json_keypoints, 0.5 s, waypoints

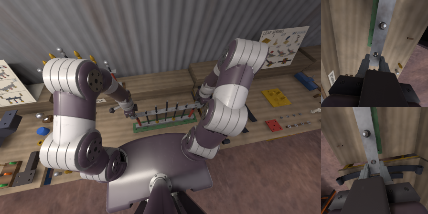R 332 -348 248, -1 0 -100, 100 -2 -1, 30. L 338 107 248, 0 0 -100, -100 1 0, 30. Base. Camera 6 -14 906, 48 -9 -87, -19 -98 0
{"right": {"points": [333.0, -347.2, 368.2, 306.8, -347.1, 248.5, 356.6, -347.9, 248.0]}, "left": {"points": [337.6, 107.2, 367.8, 312.9, 107.6, 247.7, 362.8, 106.8, 247.8]}, "base": [0.0, 0.0, 0.000]}

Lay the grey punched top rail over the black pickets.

{"right": {"points": [332.3, -347.7, 319.8, 311.1, -346.4, 200.0, 350.9, -347.3, 199.6]}, "left": {"points": [337.8, 105.6, 318.6, 318.2, 106.1, 198.6, 358.0, 105.5, 198.7]}}
